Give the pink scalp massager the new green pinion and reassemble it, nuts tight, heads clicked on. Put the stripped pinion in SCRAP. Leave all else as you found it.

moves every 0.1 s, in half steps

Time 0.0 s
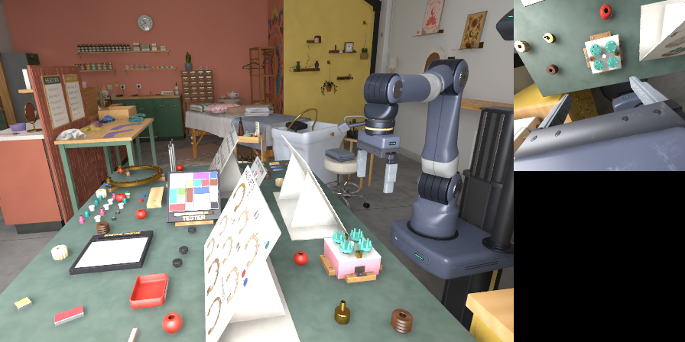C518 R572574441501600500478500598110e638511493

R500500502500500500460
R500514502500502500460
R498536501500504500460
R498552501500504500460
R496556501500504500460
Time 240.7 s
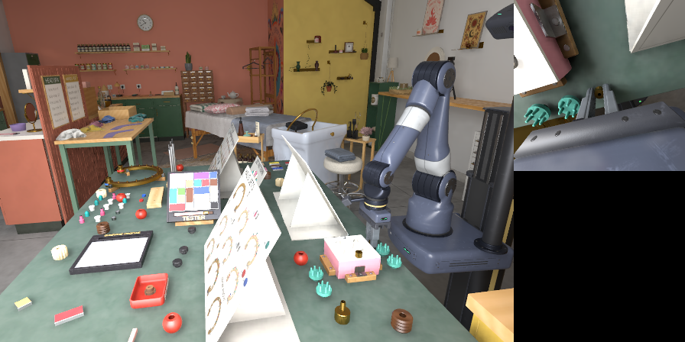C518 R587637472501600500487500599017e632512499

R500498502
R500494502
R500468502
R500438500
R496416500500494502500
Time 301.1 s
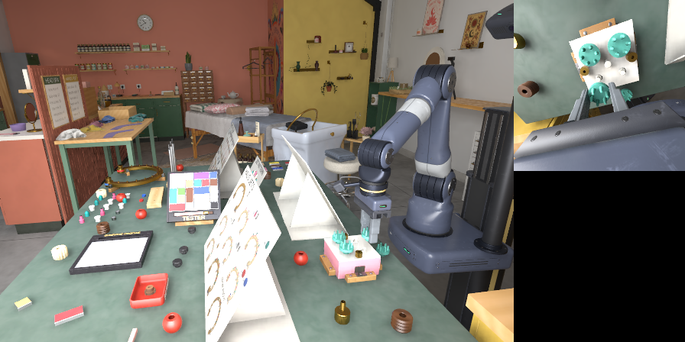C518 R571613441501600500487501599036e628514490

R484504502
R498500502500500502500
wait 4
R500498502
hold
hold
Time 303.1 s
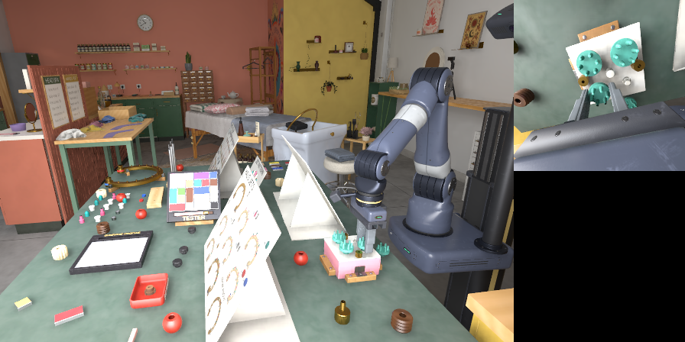C518 R570621441500600499487501599036e624516487

R500530502
R500524502
R500522502
R500512502
R500502502
R500496502
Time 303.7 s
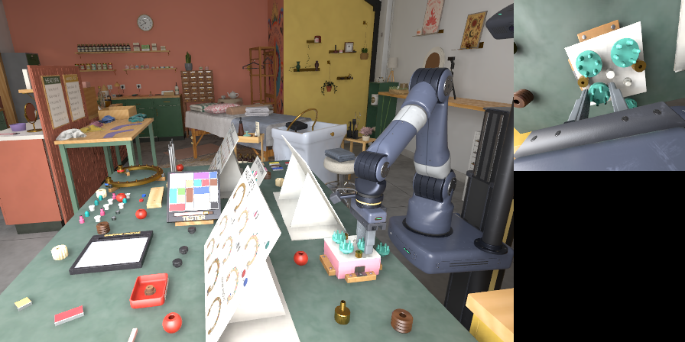C518 R569621441500600499487501599036e624516487

R500494502
R500494502
R500494502
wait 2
R500494502500500500510
R500494502500500500506
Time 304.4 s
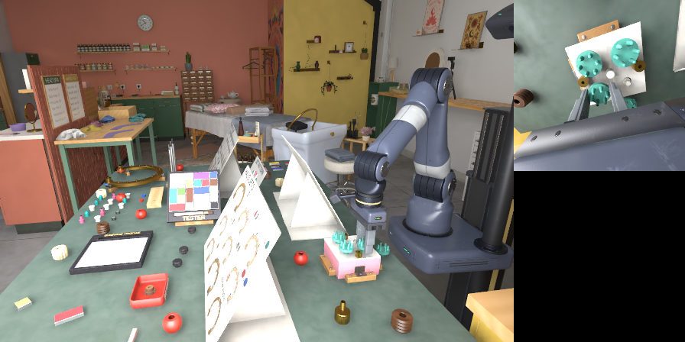C518 R569621441501600500487500599040e624516487

hold
hold
R502486502
R502458502
R517448514
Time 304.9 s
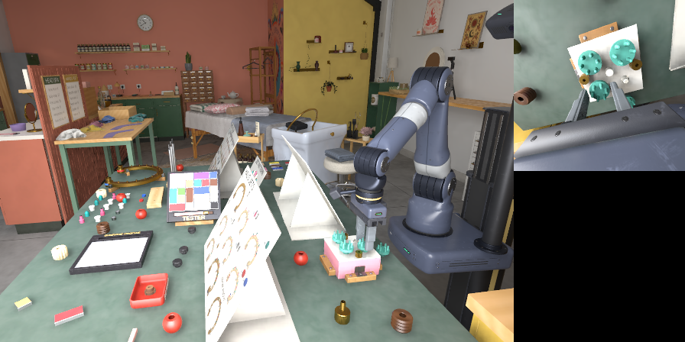C518 R569618441501600500487500599042e626515489

R542462537
R565482555
R574496562
R568516558
R553544546
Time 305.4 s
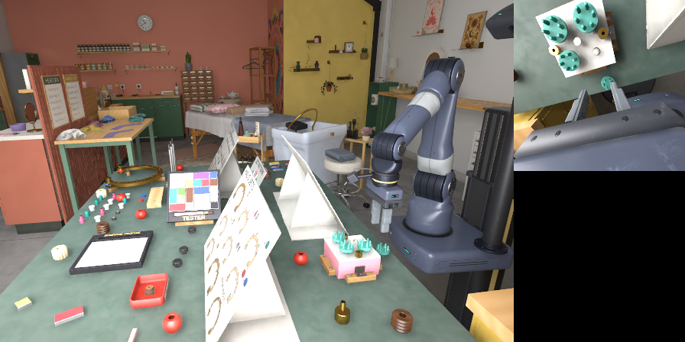C518 R585612454500600499487501599042e641510501

R537560530
R515558514
R504544504
R500520500
hold
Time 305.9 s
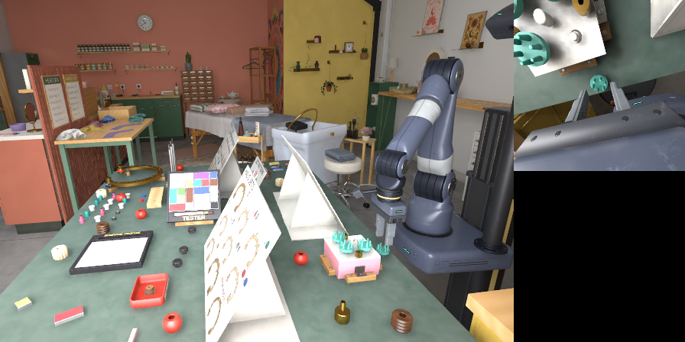C518 R590625458501600500487500599042e639510499

hold
R500500502
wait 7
R500500500
hold
hold
hold
R500516502500500500506
R500530500
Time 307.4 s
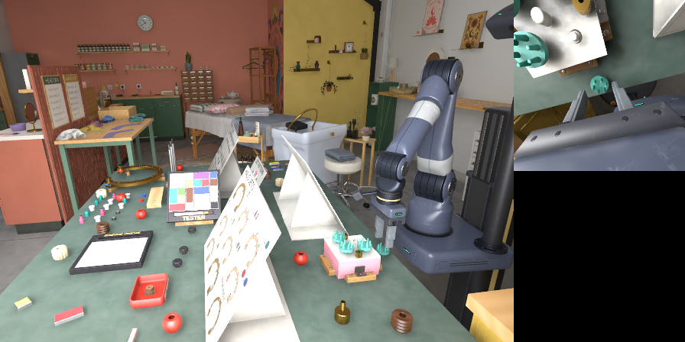C518 R590628458501600500487500599048e638511498

R500534500
R502530500
R502528502
R500526502
R500516502
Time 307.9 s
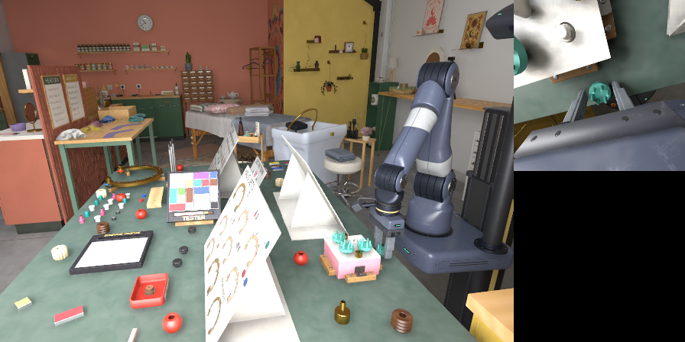C518 R590636457501600500487500599048e632512494

hold
hold
hold
R500498500500500500460
R500498500500500500460
R500500502500500500460
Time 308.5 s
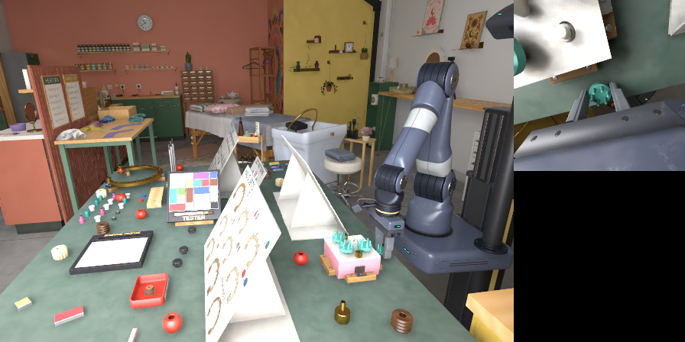C518 R590636457501600500487500599037e632513493

R500500502500500500462
hold
hold
R502486502
R502460502
R500434502
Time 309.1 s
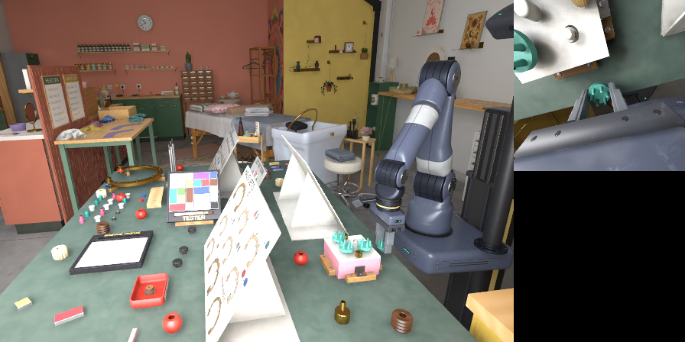C518 R590630457501600500487500599036e635512496

R500416502
R486414499
R462426496
R437454491
R419480487
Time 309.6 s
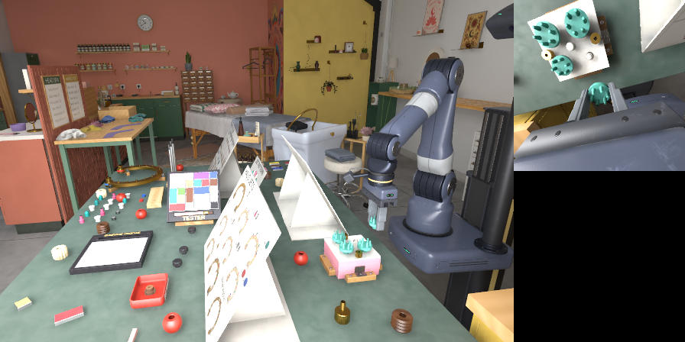C518 R580612456501600500487500599036e639510501

R421500488
R437510489
R460510494
R484504498
R498500502
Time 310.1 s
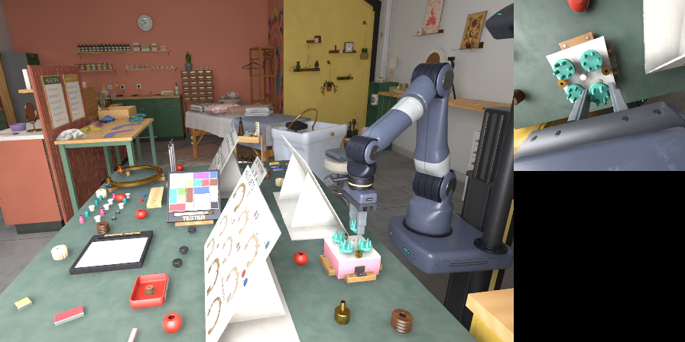C518 R568614453501600500487500599036e629513495

hold
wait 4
R502516502
R502532502
R500532502
R500522502
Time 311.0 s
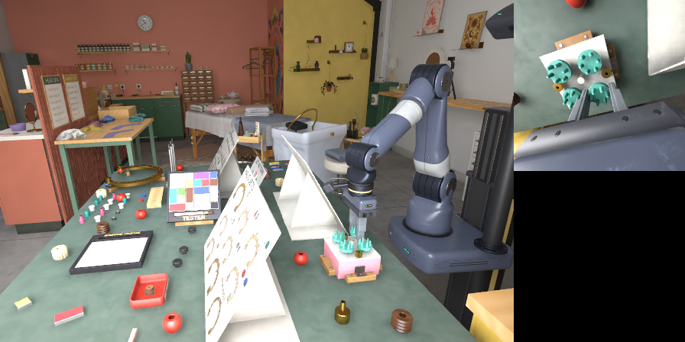C518 R568618454501600500487500599036e627514494

R500512502
hold
hold
R500514502
R500522502
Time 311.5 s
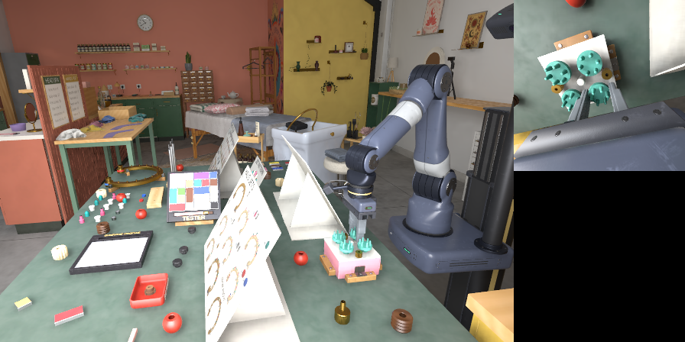C518 R568620454501600500487500599036e626514493

R500528502
R500530502
R500524502
hold
R502514502
R502504502
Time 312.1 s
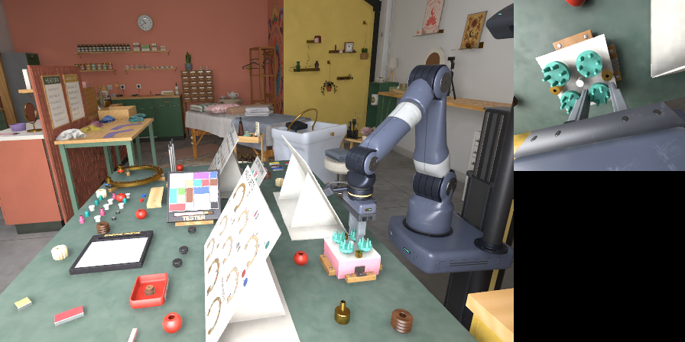C518 R568621454501600500487500599036e626514493

R502498502
R500494502
R500494502
hold
hold
R500496502500500502510
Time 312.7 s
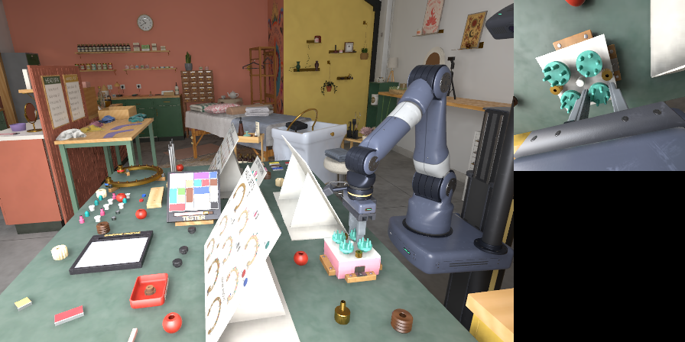C518 R568621454501600500487500599036e626514493

R500496502500500502506
hold
hold
R502488502
R502468502
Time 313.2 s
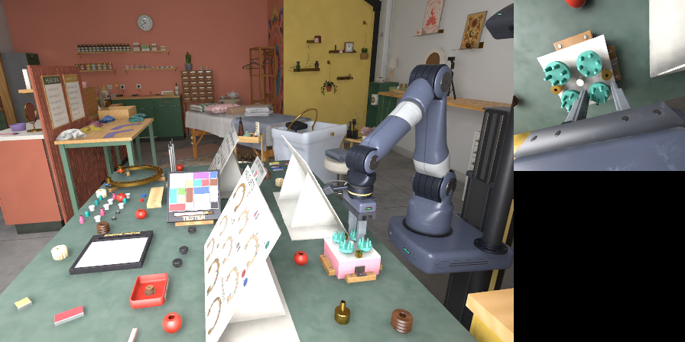C518 R568619454500600500487500599042e627514494

R502446502
R502428500
R502422496
R505420492
R505430490
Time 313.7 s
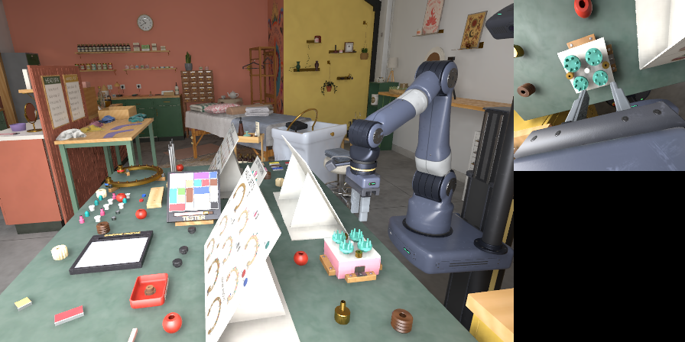C518 R568600452500600500487500599042e634511498

R505446488
R503466490
R502486496500502500500
hold
R500500502
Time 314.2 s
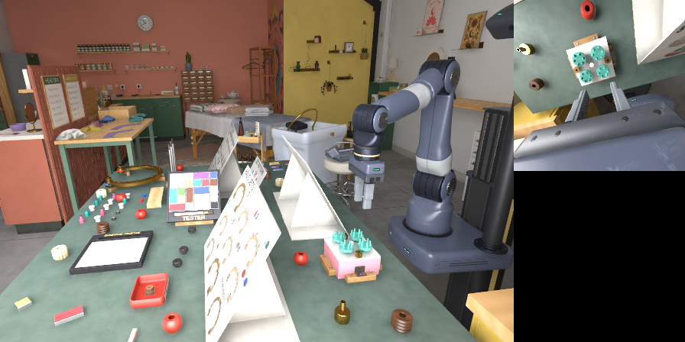C518 R569592450500600500488500599042e635511499

hold
hold
hold
hold
hold
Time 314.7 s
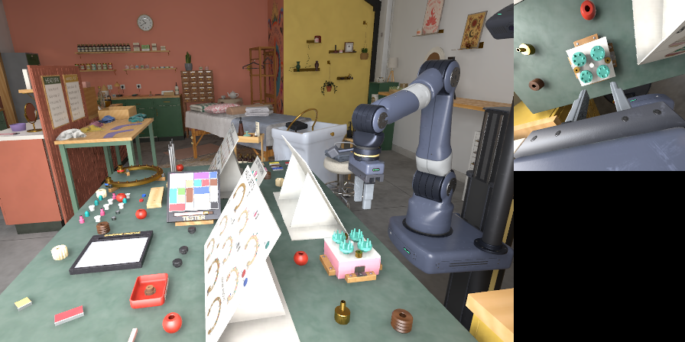C518 R569593450500600500488500599042e635511499

hold
hold
hold
hold
hold
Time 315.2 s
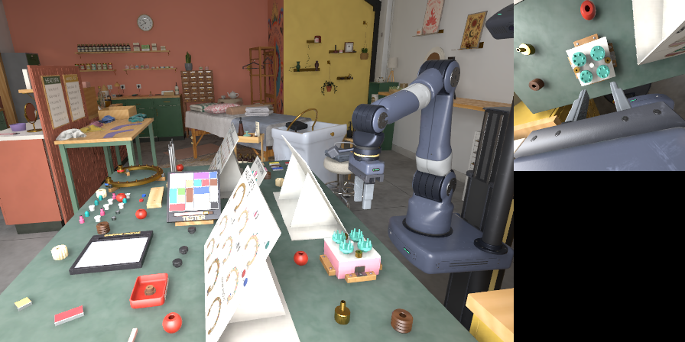C518 R569593450500600500488500599042e635511499

done
